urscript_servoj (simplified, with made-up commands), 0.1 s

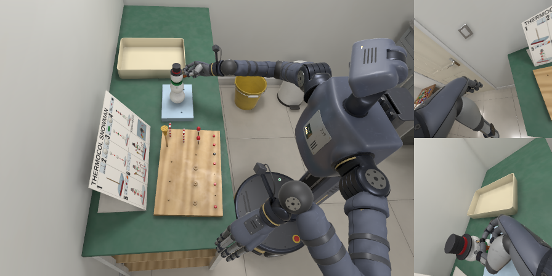R joints -5 51 9 118 13 -59 142, 561 -464 200, 92 26 -28, 16 -93 -34, 1, tips 17 35 105, 19 56 108, 7 44 65, -10 42 57, -22 41 52. L joints 96 69 -65 124 72 -105 70, 462 315 350, 0 0 -100, -92 -38 0, 96, tips 15 12 123, 21 -106 124, 4 -106 125, -13 -107 122, -28 -104 102. Torso joints 691. Base. Camera 619 469 1090, -12 -53 -84, -99 11 7
right: servoj([-0.0951, 0.8976, 0.1623, 2.0600, 0.2262, -1.0214, 2.4764])
right: rq_move(253)
right: set_thumb([0.017, 0.035, 0.105])
right: set_index([0.019, 0.056, 0.108])
right: set_middle([0.007, 0.044, 0.065])
right: set_ring([-0.010, 0.042, 0.057])
right: set_little([-0.022, 0.041, 0.052])
left: servoj([1.6718, 1.1986, -1.1276, 2.1707, 1.2651, -1.8245, 1.2225])
left: rq_move(0)
left: set_thumb([0.015, 0.012, 0.123])
left: set_index([0.021, -0.106, 0.124])
left: set_middle([0.004, -0.106, 0.125])
left: set_ring([-0.013, -0.107, 0.122])
left: set_little([-0.028, -0.104, 0.102])
set_torso([0.691])
set_base([0.000, 0.000, 0.0000])

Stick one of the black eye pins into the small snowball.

right: servoj([-0.0907, 0.8971, 0.1583, 2.0606, 0.2255, -1.0256, 2.4761])
right: rq_move(255)
right: set_thumb([0.018, 0.036, 0.105])
right: set_index([0.019, 0.052, 0.105])
right: set_ring([-0.010, 0.042, 0.058])
right: set_little([-0.021, 0.040, 0.053])
left: servoj([1.6711, 1.1982, -1.1282, 2.1694, 1.2643, -1.8236, 1.2218])
set_base([0.000, 0.000, 0.0001])
